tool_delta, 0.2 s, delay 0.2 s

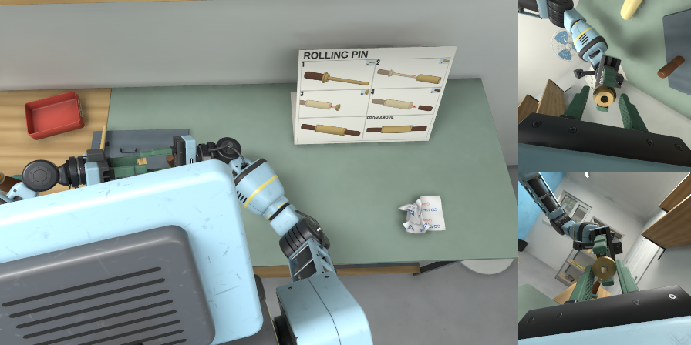R -273 872 370, -90 -34 -27, 4 -69 72, 38. L -287 865 365, 91 33 26, -42 65 63, 52. Base. Camera 1097, 0 93 37, 100 0 0

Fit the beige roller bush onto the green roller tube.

R500499500501500500462 L500500462499500500500 B500500500
